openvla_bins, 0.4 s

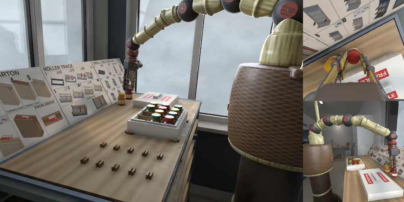R -147 -90 1430, -14 93 33, 68 -16 72, 40. Base. Camera 395, 6 -97 -26

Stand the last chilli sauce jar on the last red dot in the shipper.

136 74 100 128 128 128 61 128 128 128
